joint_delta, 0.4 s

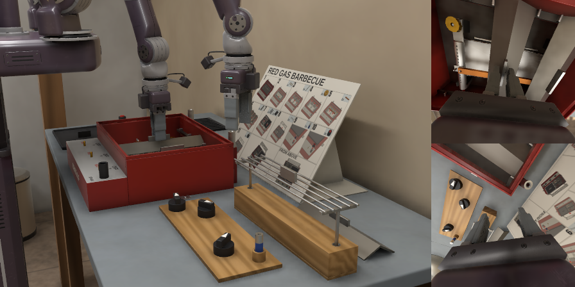R joints 30 34 34 88 0 24 20, 402 -383 179, 0 0 -100, 76 65 0, 64. L joints -59 47 36 77 -4 20 -117, 275 -155 108, 2 2 -100, 0 -100 -2, 18. Torso joints 857. Base. Camera -83 -1396 439, 37 89 -27, 92 -39 -2

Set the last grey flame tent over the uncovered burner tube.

R499500500500499500501500 L551389525601525486520549 B500500500
